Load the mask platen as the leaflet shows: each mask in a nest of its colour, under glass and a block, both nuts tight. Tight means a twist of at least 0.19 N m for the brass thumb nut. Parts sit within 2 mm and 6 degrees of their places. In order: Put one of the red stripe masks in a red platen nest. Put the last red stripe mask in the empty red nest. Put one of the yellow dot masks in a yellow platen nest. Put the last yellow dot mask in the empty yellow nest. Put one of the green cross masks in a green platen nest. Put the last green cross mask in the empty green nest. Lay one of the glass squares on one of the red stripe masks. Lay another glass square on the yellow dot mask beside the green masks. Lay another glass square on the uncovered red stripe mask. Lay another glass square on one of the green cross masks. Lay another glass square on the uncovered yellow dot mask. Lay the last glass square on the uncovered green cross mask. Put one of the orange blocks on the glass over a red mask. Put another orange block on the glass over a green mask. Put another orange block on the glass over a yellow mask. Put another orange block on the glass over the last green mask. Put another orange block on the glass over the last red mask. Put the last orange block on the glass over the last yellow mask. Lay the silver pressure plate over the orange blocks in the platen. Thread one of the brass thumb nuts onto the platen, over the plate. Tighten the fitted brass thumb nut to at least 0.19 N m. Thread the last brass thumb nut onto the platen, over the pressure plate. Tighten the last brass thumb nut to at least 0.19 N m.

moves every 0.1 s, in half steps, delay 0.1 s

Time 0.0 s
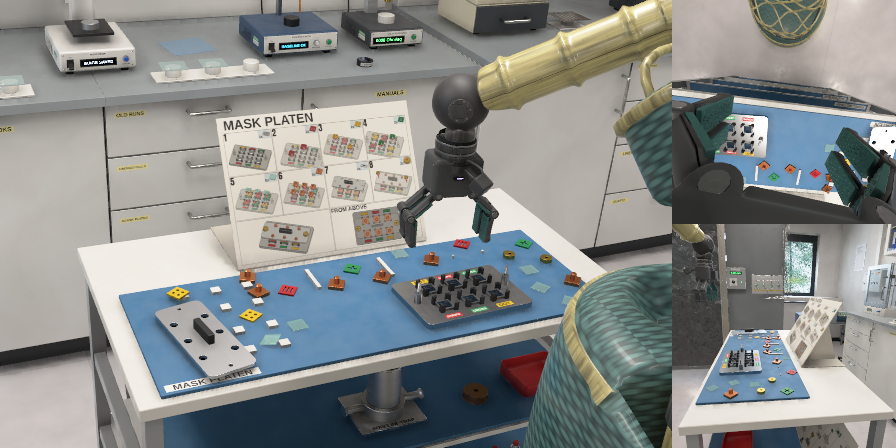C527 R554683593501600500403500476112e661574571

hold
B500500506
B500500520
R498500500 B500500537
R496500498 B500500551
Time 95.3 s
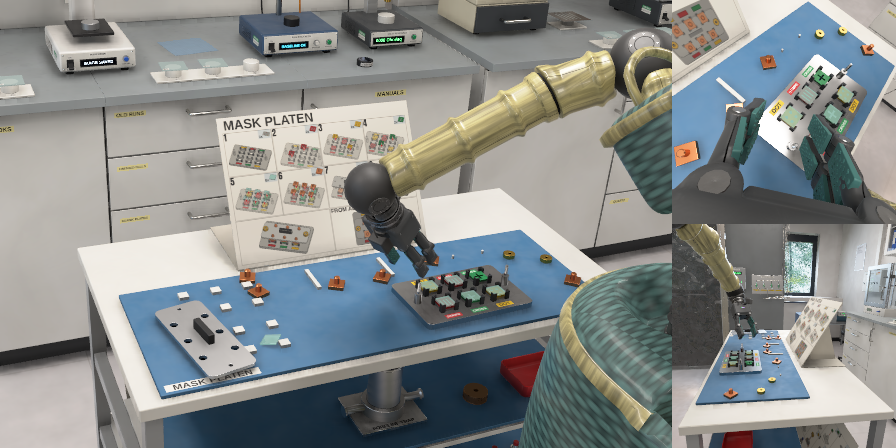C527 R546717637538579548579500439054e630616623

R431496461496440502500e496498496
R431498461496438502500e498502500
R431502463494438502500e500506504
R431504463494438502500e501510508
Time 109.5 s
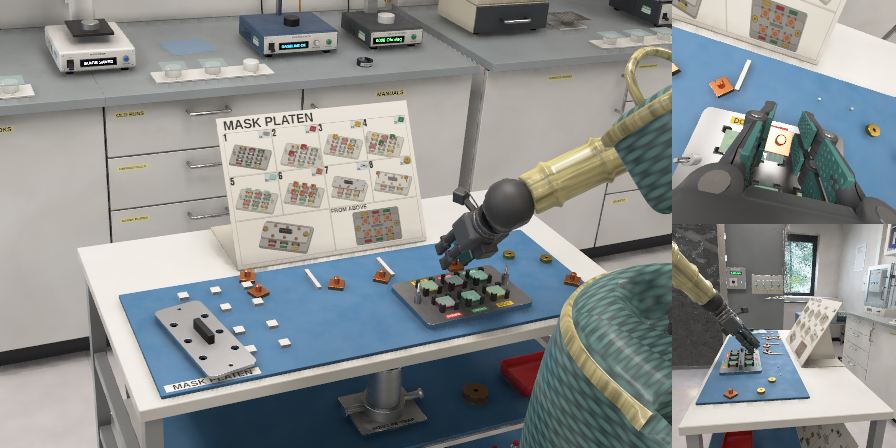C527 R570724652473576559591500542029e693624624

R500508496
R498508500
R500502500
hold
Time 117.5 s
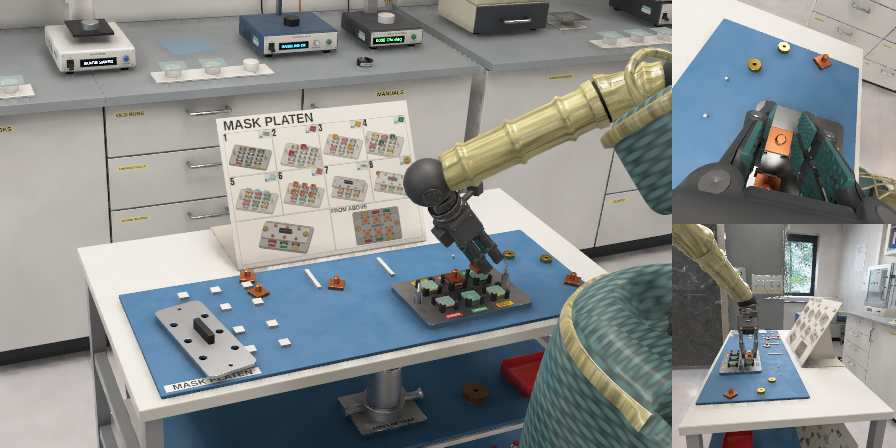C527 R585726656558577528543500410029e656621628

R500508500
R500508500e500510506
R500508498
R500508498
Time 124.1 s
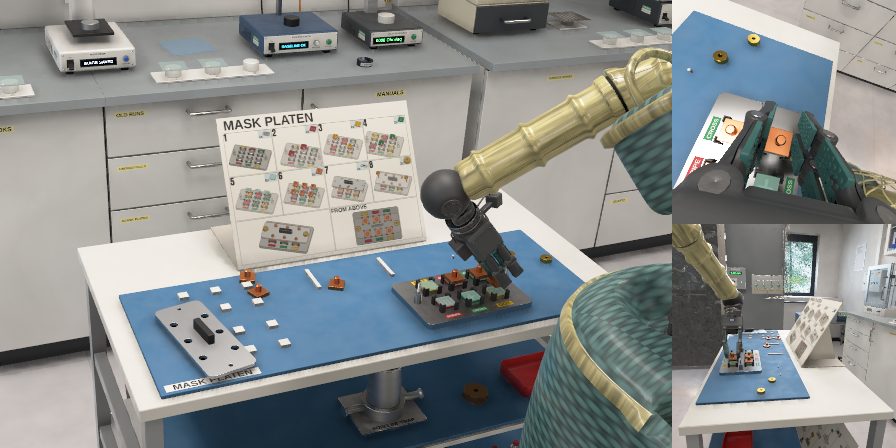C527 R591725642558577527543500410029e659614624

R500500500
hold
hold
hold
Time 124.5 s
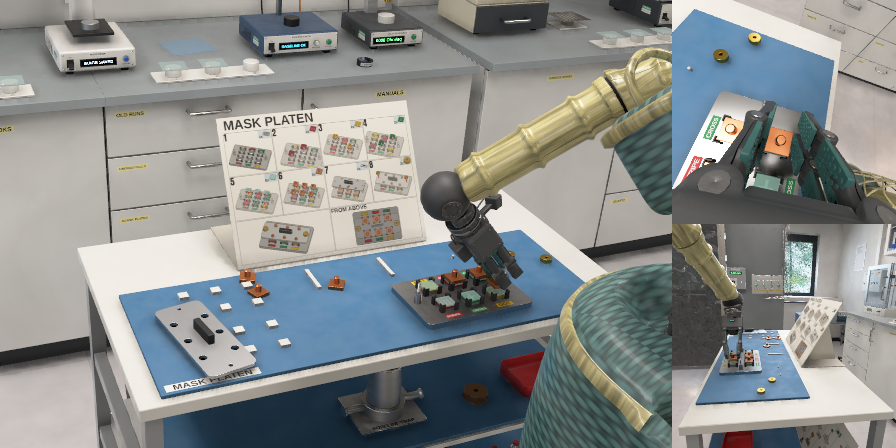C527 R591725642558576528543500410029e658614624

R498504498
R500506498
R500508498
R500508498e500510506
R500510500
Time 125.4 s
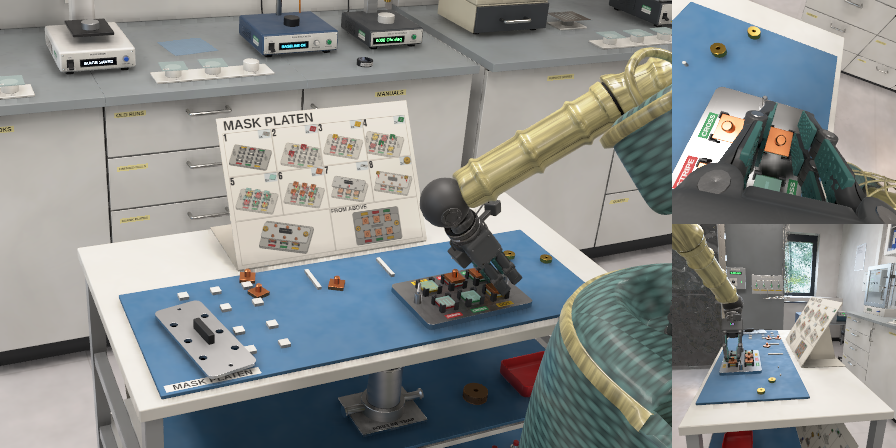C527 R591728642558576528543500410029e658616625

hold
R498500498
R498498498
hold
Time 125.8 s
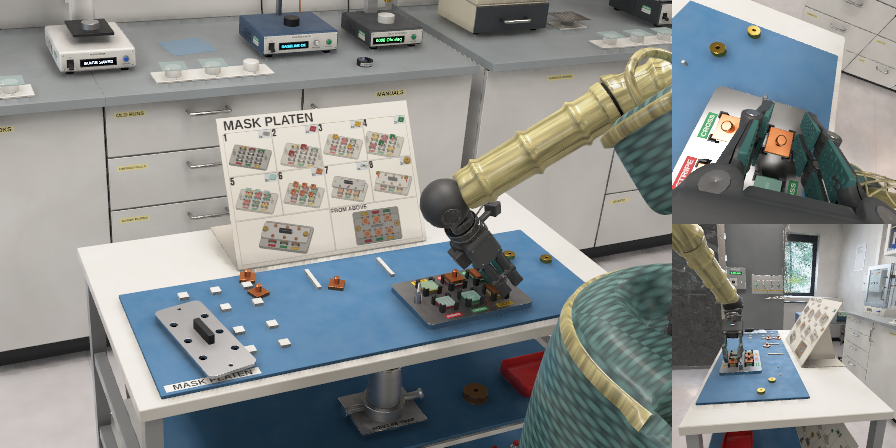C527 R591729642558577528543500410035e657616625

hold
R498482500
R490464501500502500500
R462460501500508500500e476488494
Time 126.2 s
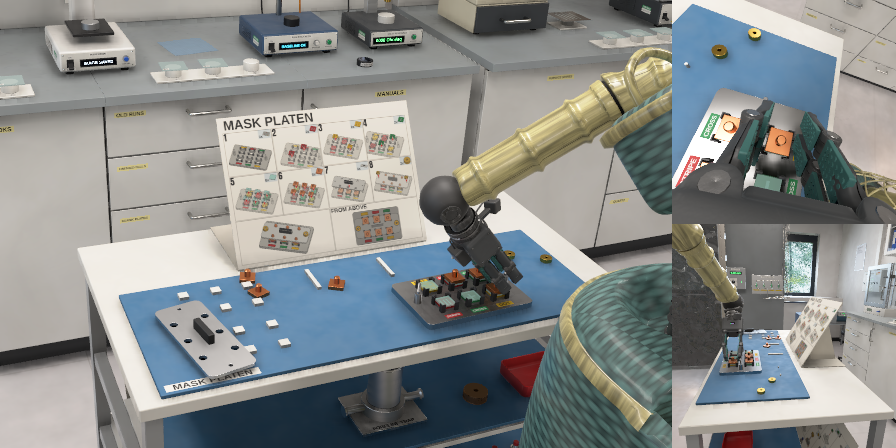C527 R591726643558577528543500410035e658615625

R432468505500516500519e442500500
R408482510500522500500e414508502
R397490511500524500500e400516503
R392496509500522500500e396524503
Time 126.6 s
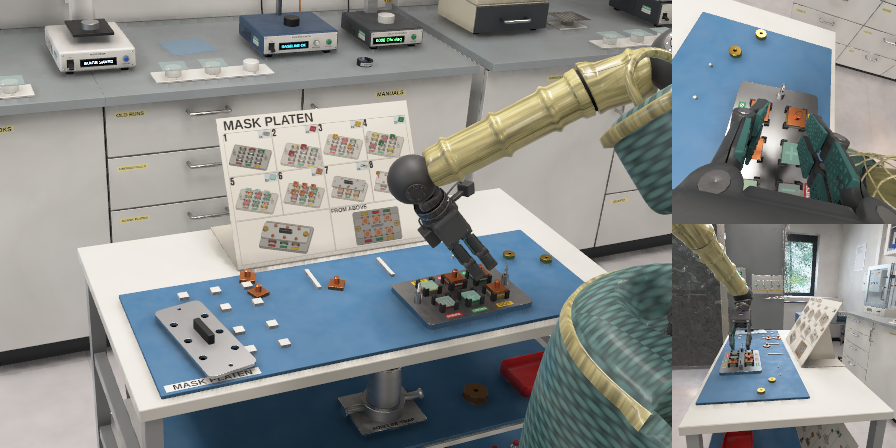C527 R575720644561577520531500405053e647614624

R392500509502522500500e396530501
R392506509502524500500e398538499
R392510509500524500500e389528483
R394512509500522500500e382520470
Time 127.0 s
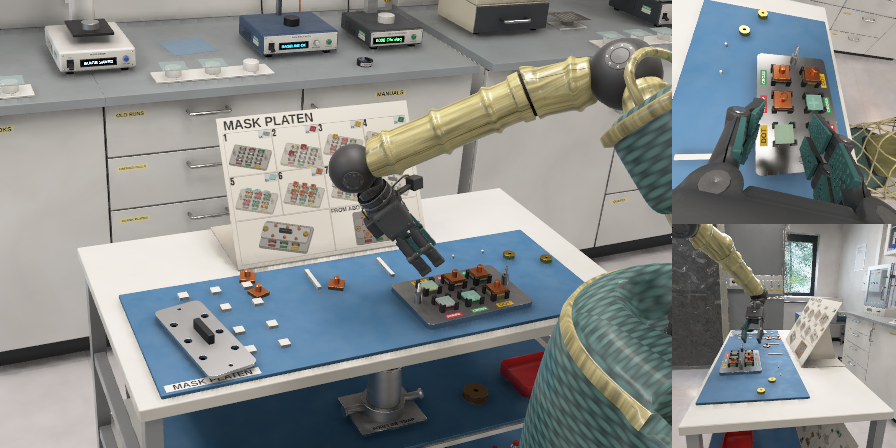C527 R552721645564576508513500401054e624621624

R394510509502522502500
R404514508502522502500
R418518510500518502500e416542480
R430518509500514500500e422532471
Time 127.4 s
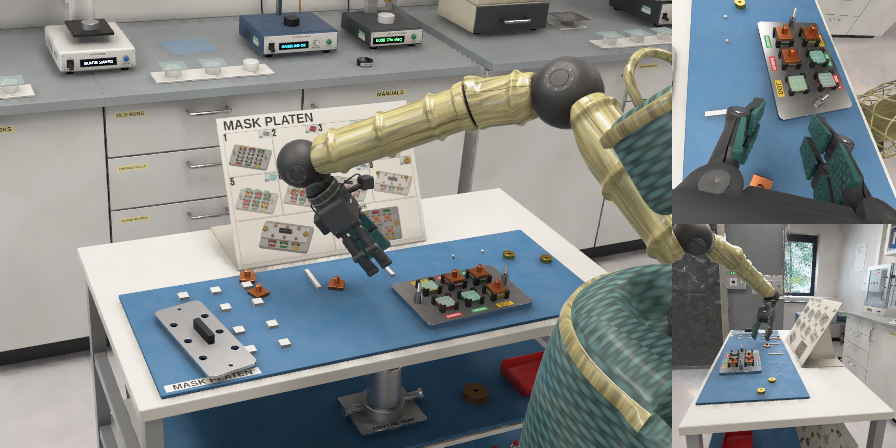C527 R530724647564576497496500400054e601628618

R440514504502512500500e434530476
R456514503502510502500
R470516506
R484514505500502500500
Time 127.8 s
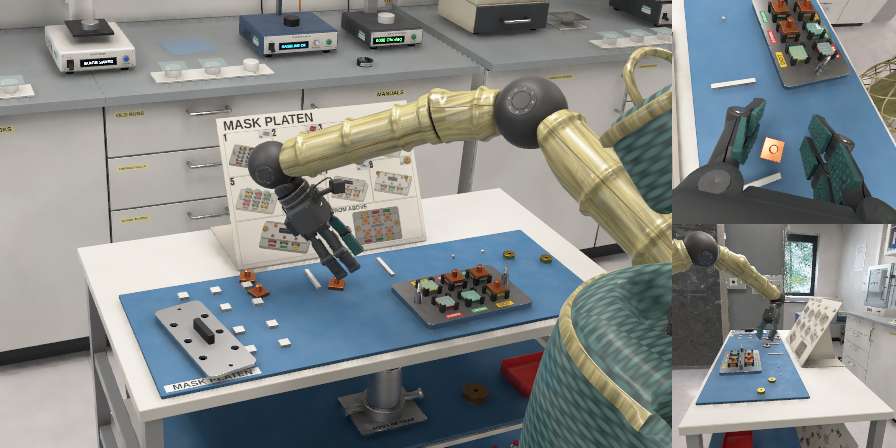C527 R517728648564577492487500401054e585637614

R492508501
R498504500
R502502500
hold
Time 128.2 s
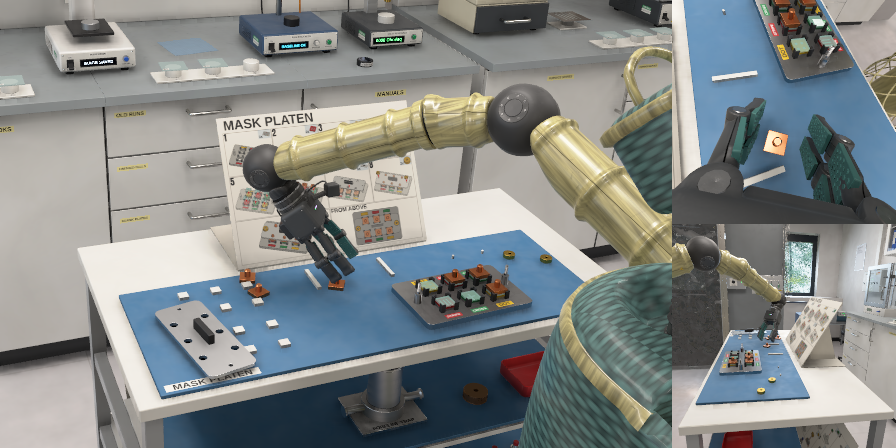C527 R516729648564576491487500401054e584639613

hold
R500514500500500500485
R500528500
R500530500
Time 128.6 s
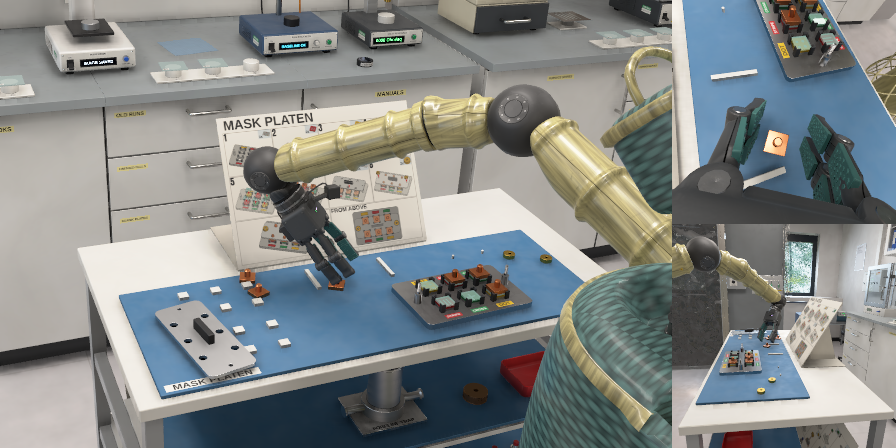C527 R516731648564576491487500401048e584639614

R498518500
R500510500
R500508500
hold
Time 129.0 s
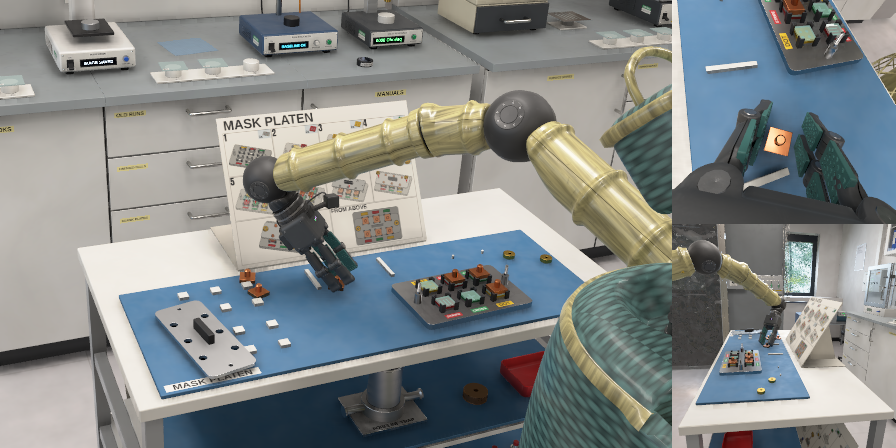C527 R516735648564576491487500401039e583642614

R500502500
R500500500500500500481
hold
hold
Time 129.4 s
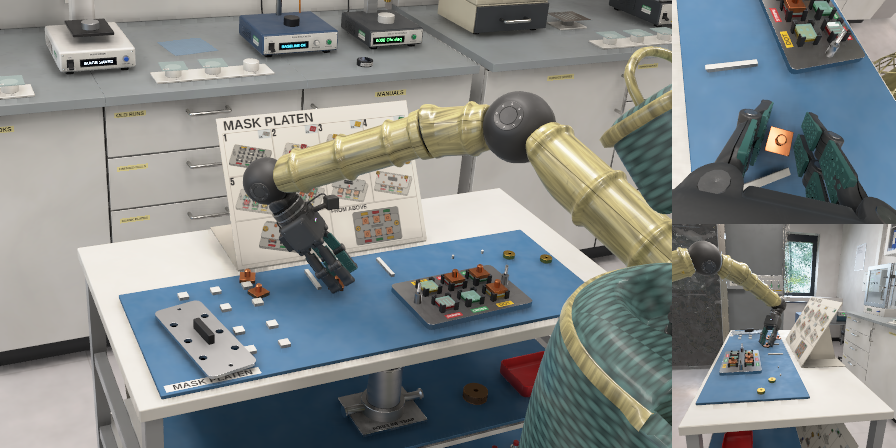C527 R516735648564576491487500401032e582642614

hold
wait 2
R504484498
R510468497500498500500e514478501
R532458492500492500500e538454503
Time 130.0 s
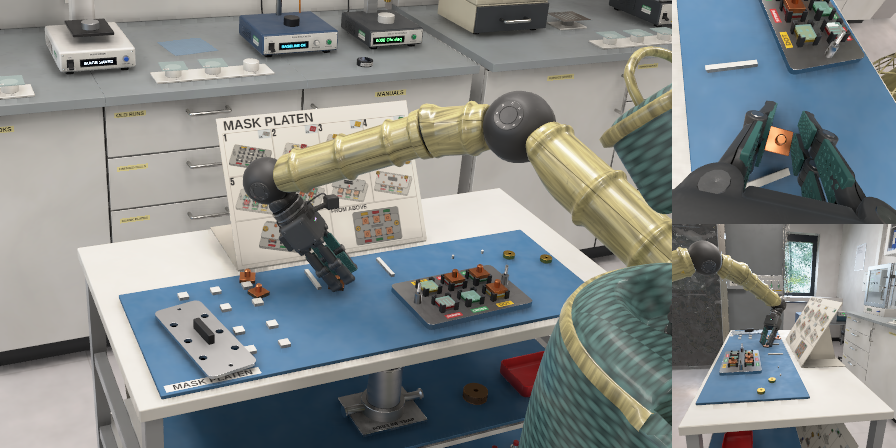C527 R516734648564576491487500401029e583641614

R555458488500484500500e559436506
R575460483500480500500
R585464480500478500500
R591468480500476500500
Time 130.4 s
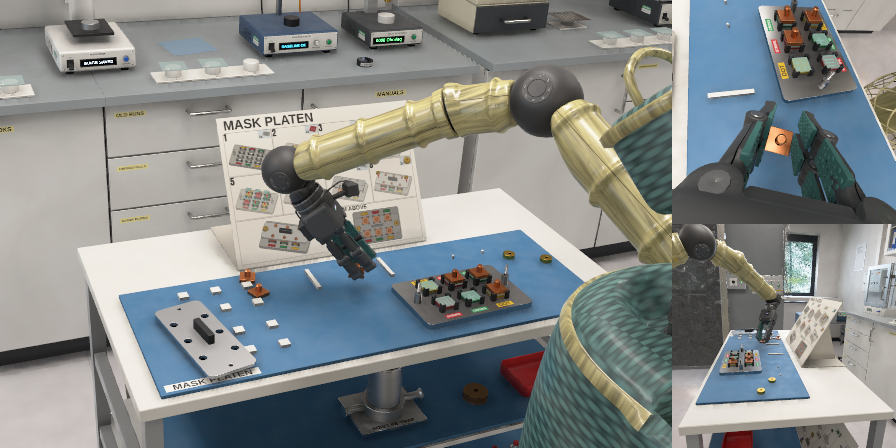C527 R527726646564577499498500400029e594629615

R593470480500476500500e586434502
R595474480498476498500e590444502
R595480482498478498500e586448498
R595484482500478498500e586452496
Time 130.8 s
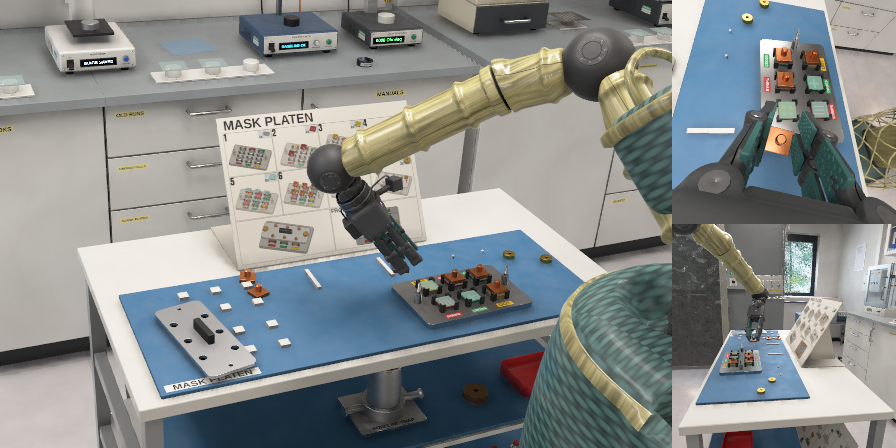C527 R547720642563577511516501401029e613613615

R593488480500476500500e586456494
R587498480500478500500e578466495
R575506483498482498500e566478498
R559516488498484498500e550490501
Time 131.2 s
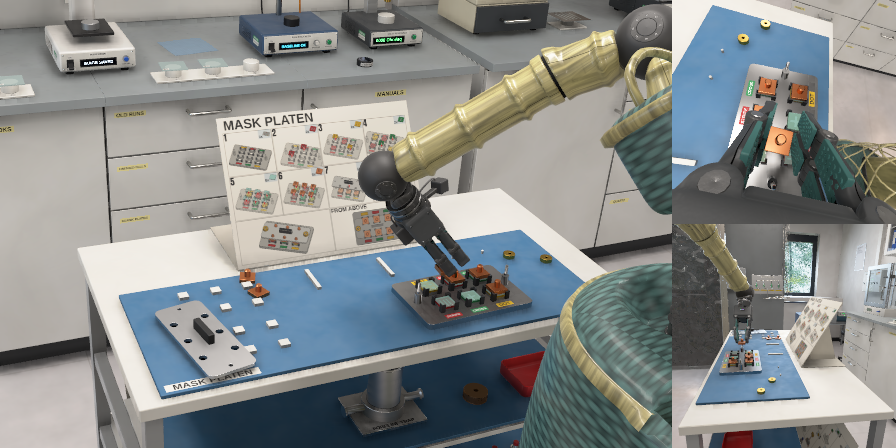C527 R570718638560577523535501406029e634603614

R543524491500488500500e534498504
R528526492500492500500e517504507
R514526497
R504520500500498500500
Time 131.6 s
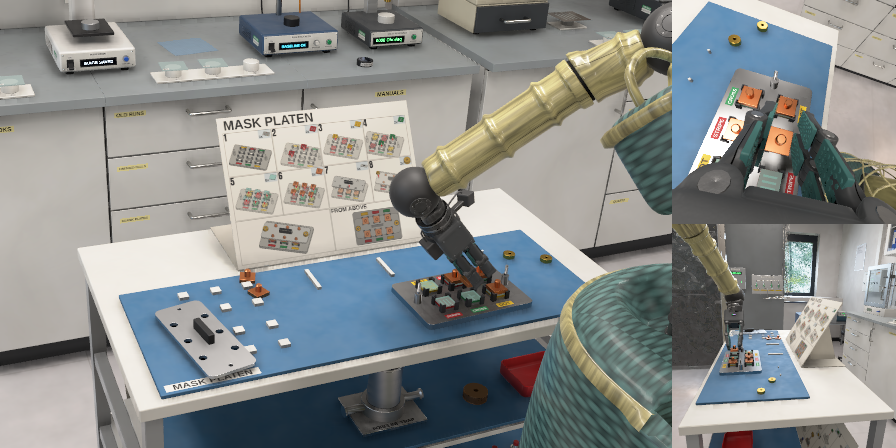C527 R578722636558577527542500409029e639603615

R500512500
R500502498
hold
hold
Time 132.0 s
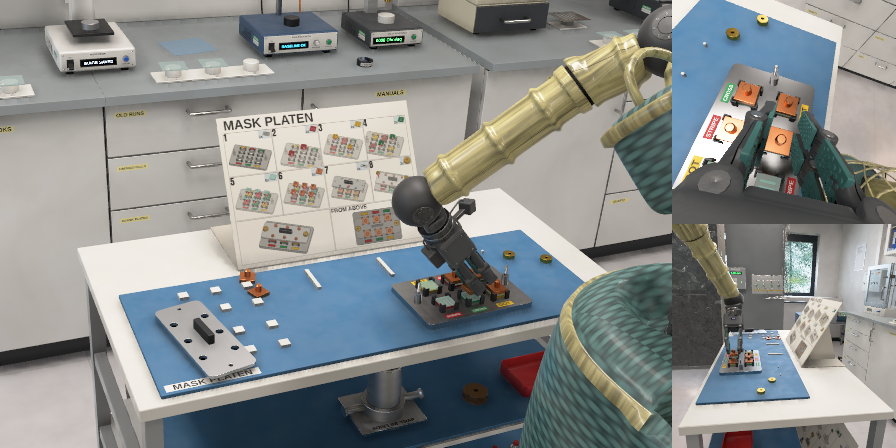C527 R579726636558577528543500410029e638604616

hold
R500502500
R500504498500502500500
R500508498
R498508500
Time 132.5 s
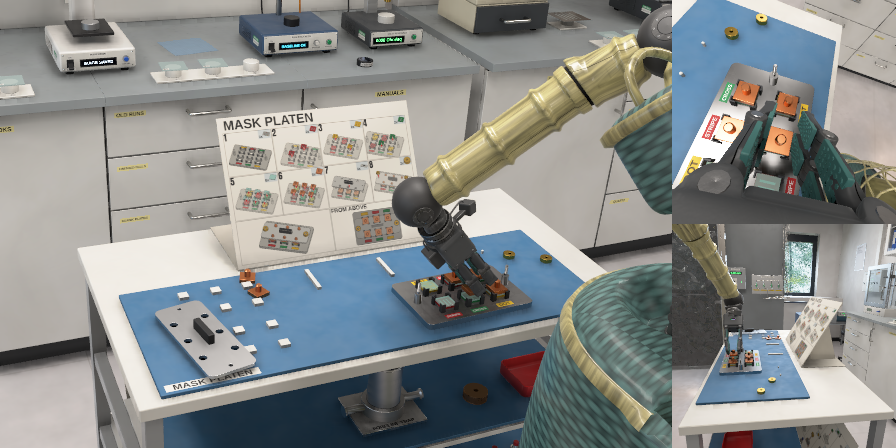C527 R579727636558577527542500409029e638605616

R498508500
R500508500
R500508498
hold
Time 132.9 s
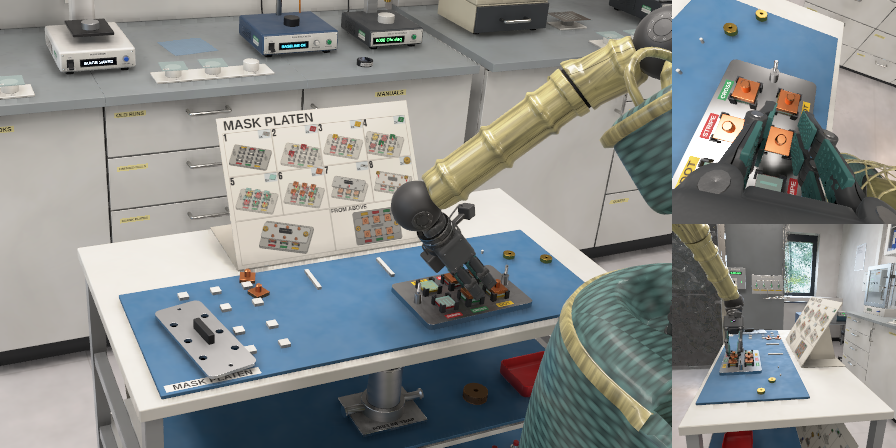C527 R579728636558577527542500409029e637605616

R500502500500500500510
R500502500500500500506
hold
hold
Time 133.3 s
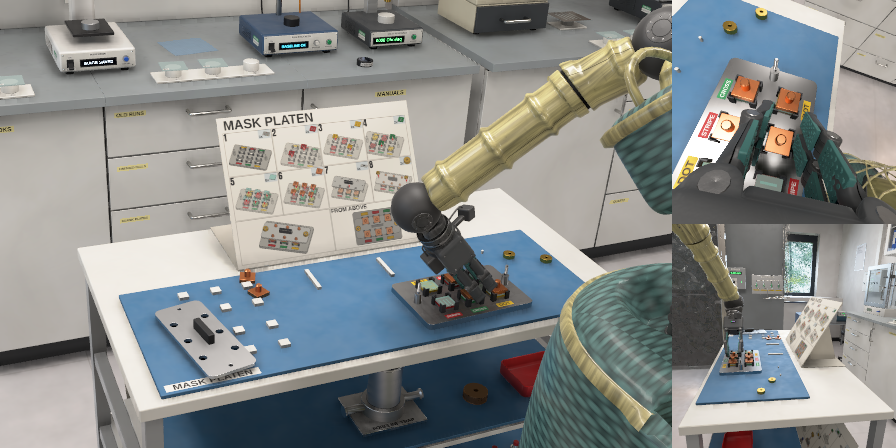C527 R579729636558577527542500409035e637606617

hold
hold
R498480500e510494497
R492462501500496500500e513486491
R468454500500480500500e499478482
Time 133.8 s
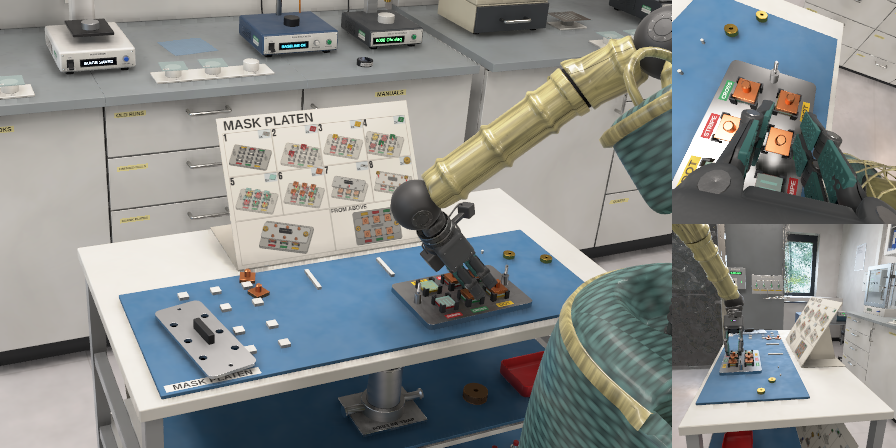C527 R578726636558577527542500409035e637605616

R438456502500462500519e479480479
R410466504502450500500e463486482
R394480505502442500500e453494485
R388492506500438500500e453502489
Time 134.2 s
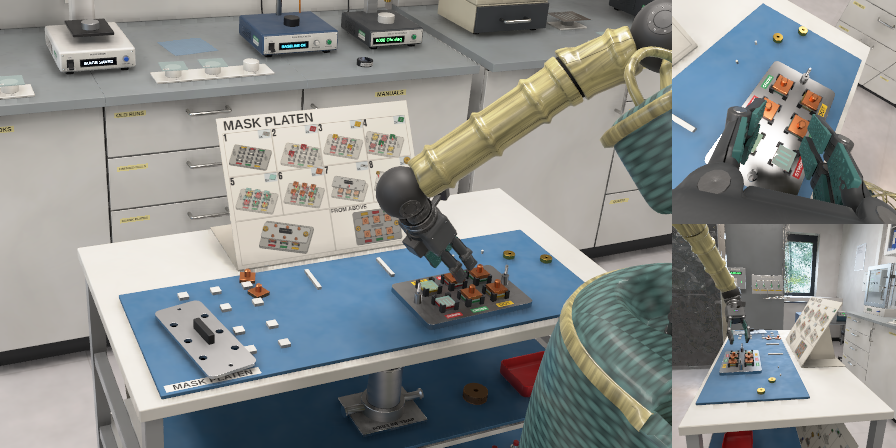C527 R563718637547577543567500426054e634601613

R386496506500438500500e455508493
R388500506502438500500e462510499
R386504504502438500500e466514502
R386508504500438502500e470518504
